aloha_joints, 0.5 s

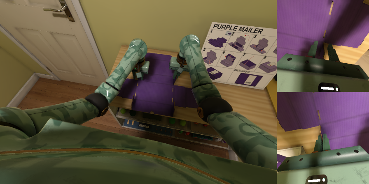R joints 49 -5 -18 58 59 -133 65, 551 -119 44, -7 0 -100, -4 100 0, 3. L joints 37 -5 -21 78 59 -138 78, 507 95 38, 1 -1 -100, -4 100 -1, 34. Torso joints 353. Base. Camera 125 14 570, 47 10 -88, 21 -98 0
[0.651, -0.089, -0.368, 1.361, 1.037, -2.407, 1.354, 0.31, 0.860, -0.091, -0.306, 1.020, 1.022, -2.318, 1.134, 0.03, 0.353, 0.000, 0.000, 0.000]

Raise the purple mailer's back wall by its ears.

[0.650, -0.090, -0.367, 1.364, 1.038, -2.410, 1.356, 0.31, 0.739, -0.042, -0.354, 1.275, 0.991, -2.285, 1.155, 0.00, 0.352, 0.000, 0.000, 0.000]
